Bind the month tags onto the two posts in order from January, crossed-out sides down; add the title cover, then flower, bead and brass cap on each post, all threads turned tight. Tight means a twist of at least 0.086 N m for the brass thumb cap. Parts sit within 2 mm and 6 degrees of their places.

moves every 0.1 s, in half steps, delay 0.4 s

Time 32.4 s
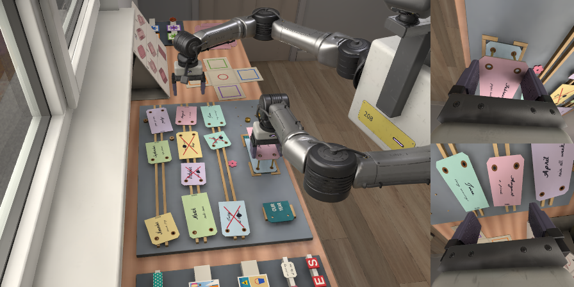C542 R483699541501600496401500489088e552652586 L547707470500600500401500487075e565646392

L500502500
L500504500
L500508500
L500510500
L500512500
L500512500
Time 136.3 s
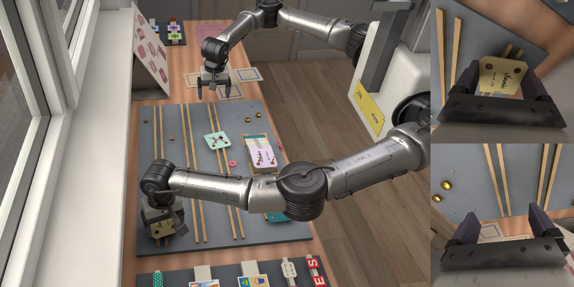C542 R505700538500600500401500488088e556646602 L474709405500600500408500461075e552655385

L582500575502510499500e515496474
Re501498502 L582502575502508499500
L584504573500508497500
L585498575502508499500
L584504573502510499500
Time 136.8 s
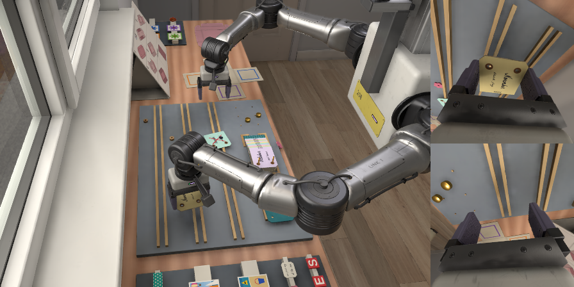C542 R505700538500600500401500488088e556646602 L493703422499600500405499468075e558651374

L584500573500510500500
L582500575499508498500
L582502575500508497500
L582502575502510499500
L584500573502510499500
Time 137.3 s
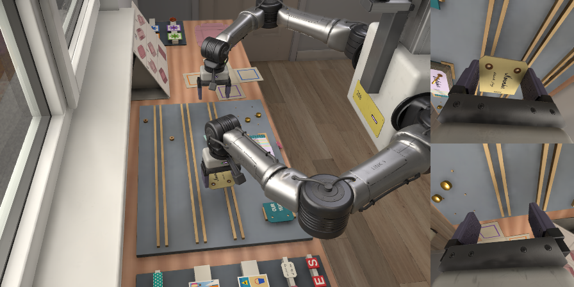C542 R506700538500600500401500488088e556646602 L514703441499600500403499476075e559651373

L581502573500508500500
L574506568500508500500e475500548
L566512559
L548514541500504497500
L531516527502504499500
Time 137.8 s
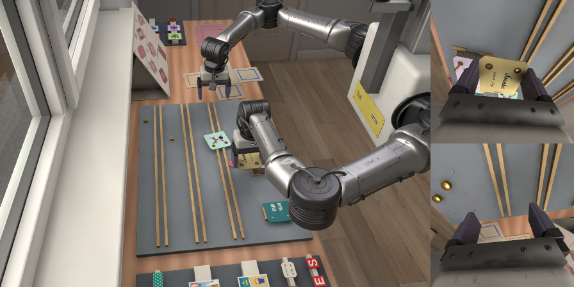C542 R506700538500600500401500488088e556646602 L536703460500600500401500483075e554652381

L513512512
hold
hold
hold
L500500500
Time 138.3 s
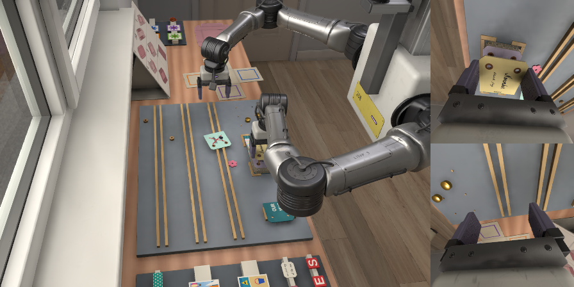C542 R506700538500600500401500488088e556647602 L547707470500600500401500487075e551654389

hold
L500502500
L500506500
L500508500
L500510500
L500510500
L500512500
L500512500
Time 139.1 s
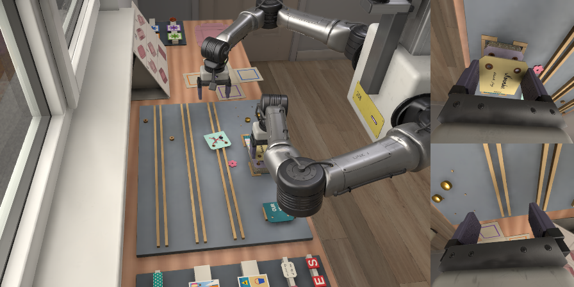C542 R506700538500600500401500488088e556647602 L547708470500600500401500487075e551655389

L500512500
L500510500
L500510500
L500510500
L500510500
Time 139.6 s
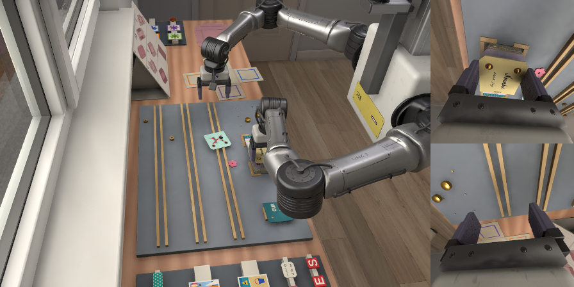C542 R506700538500600500401500488088e556647602 L547710470500600500401500487075e551657389

L500510500
L500510500
hold
hold
L500500500
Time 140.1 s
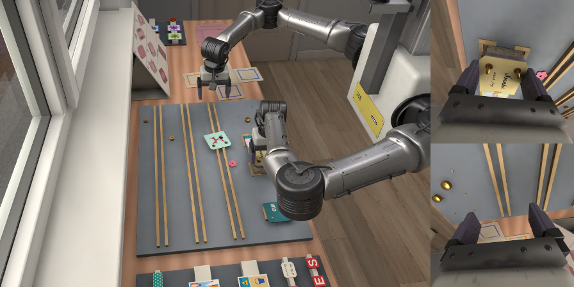C542 R506700538500600500401500488088e556647602 L547713470500600500401500487075e551658389

hold
L500500500500500500513
hold
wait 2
R500500494 L500496500
R502504472500494500500 L499468498
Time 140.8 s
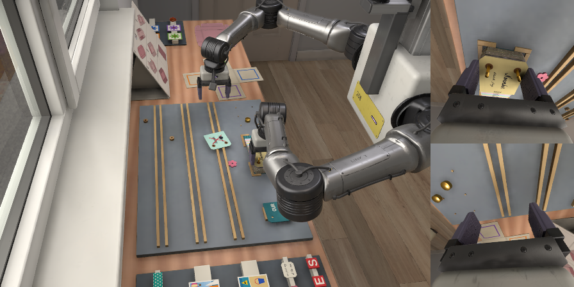C542 R506700538500600500401500488088e556647602 L547714470500600500401500487076e551659389

R503508442500488500500 L495440488
R504510418500484500500e462500449 L479440457
R503512405500480500500e457498437 L464462423
R505518401500480500500 L454482406
R506524405500480500500 L451492400499500498500
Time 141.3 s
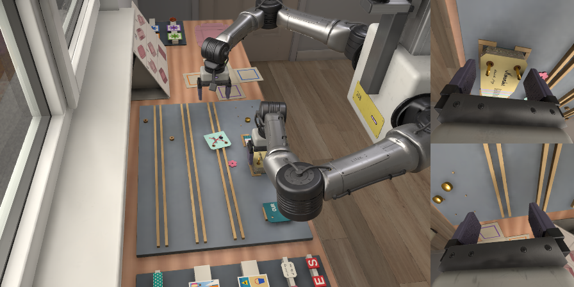C542 R506700535500600500401500485088e554647599 L547710471500600501401500487088e551655388

R505534420500484500500 L451494400
R504540436500486500500 L453494401
R502538459 L453496401
R502528477500494500500 L453496401e545490448
R501516492 L453496401e542490457
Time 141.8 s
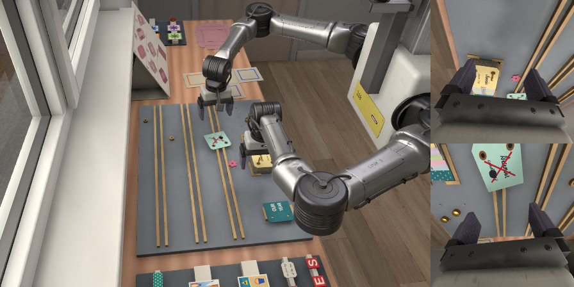C542 R507705511500600500405500468088e543649581 L537702449500600500401500487088e561651370

L450494401e538490462
L451496400
R500500500 L453496401
L456494409
L460496419498502501500
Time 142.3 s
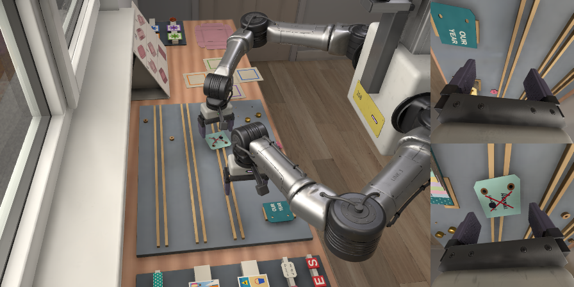C542 R508712503500600501407500463088e541652576 L524701423501600500401501487088e573649357

L468496438
L479498457
L490500479
L498500494
hold
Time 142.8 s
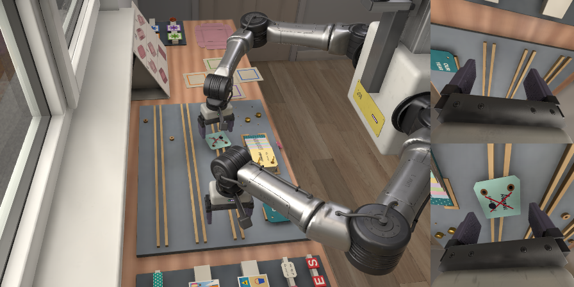C542 R507712502500600500407500463088e541652576 L512700399500600500401500488088e579649352

hold
R496516517500502500500
R493532532
R495538531
R497532515
R497520503
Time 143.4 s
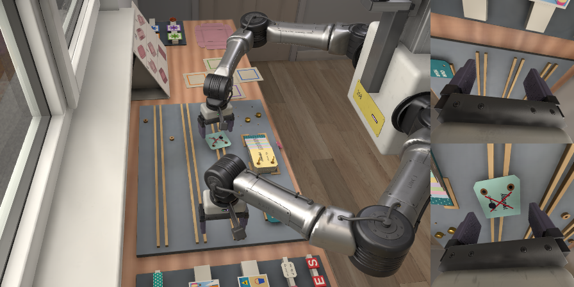C542 R507712503500600500407500463088e541653576 L511700395500600500401500488088e579649351

hold
hold
hold
hold
R500500500
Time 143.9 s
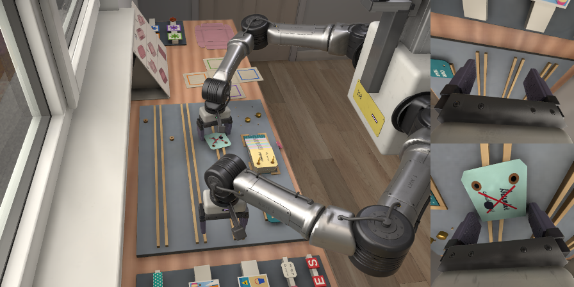C542 R506720508500600500407500464088e543656579 L511700395500600500401500488088e579649351

R500500500500500500481
hold
hold
hold
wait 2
R500482500 L493490514511508501500
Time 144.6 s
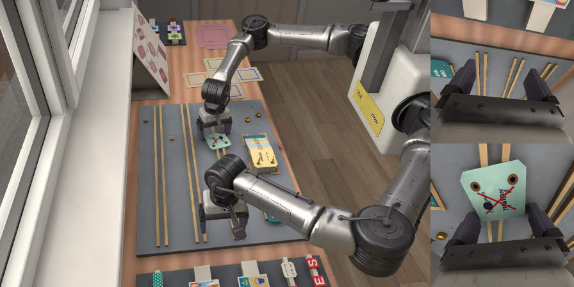C542 R506720508500600500407500464082e543656579 L511700395500600500401500488088e579649351

R500452500497502500500 L483472538528526505500
R498422494492510497500 L472454563544542512500
R494406484482524491500 L467444578555550519500e494506505
R491404471471542485500 L466438584560554525500e489512509
R490412461462556477500 L465432585561552532500e483520514
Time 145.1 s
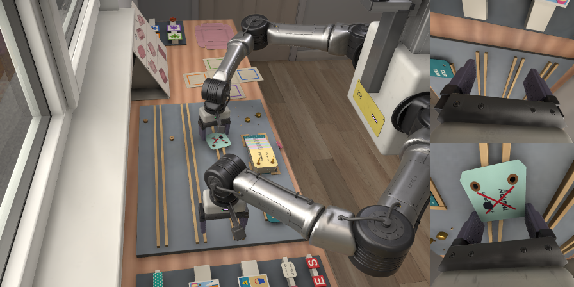C542 R506717508500600500407500464075e543654579 L510698397500600505400500493088e579649352

R488422455457562471500 L465430585561550537500e483530517
R488430455456562467500 L464430584560546543500e481538521
R487432454458560463500 L465430582560540549500e480544525
R487432454458558460500 L467430581558536553500e475546532
R485432455458556454500 L465430580556530557500
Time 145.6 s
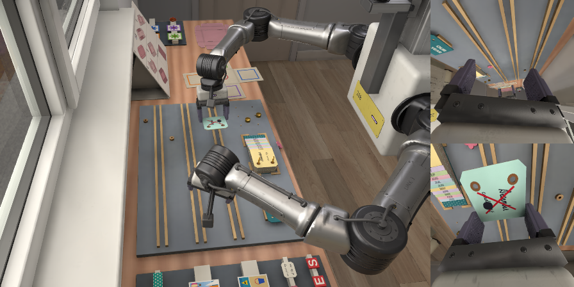C542 R504694501509597476400508496075e544650582 L501683418493584554409472531088e575653355

R484430456458554451500 L465428580558524561500
R484428456457550447500 L465428582558518561500
R486430456458544444500 L465430582556512563500
R485428458458540441500 L469438584547506555500e462554579
R483426459458536438500e498520488 L475454585534502540500
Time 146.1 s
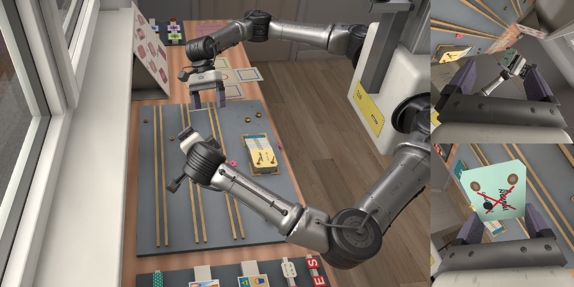C542 R501676489517574435421549536075e544653582 L492664439488540591447420528088e568666364

R483428459457530440500e495518485 L483470575519500523500e472530572
R484434463460524444500e496522483 L490486556511500509500e481526555
R488446471468518453500e496522483 L497498534e491516529
R492460478476510465500e497516487 L500498513e497502508
R495478485485504479500e497512490 Le498498501
